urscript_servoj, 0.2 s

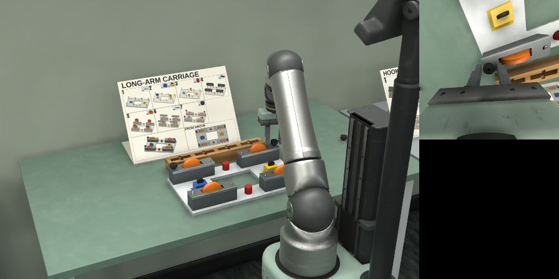R joints 103 40 -12 83 9 58 -13, -175 -555 82, 0 -1 -100, 97 -25 1, 35. Torso joints 465. Base. Camera 704 950 959, -35 -82 -45, -92 40 -3
servoj([1.8049, 0.6948, -0.2100, 1.4479, 0.1655, 1.0120, -0.2311])
rq_move(175)
set_torso([0.465])
set_base([0.000, 0.000, 0.0000])

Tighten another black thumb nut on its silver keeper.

servoj([1.8696, 0.6897, -0.1110, 1.4449, 0.0917, 1.0108, -0.6253])
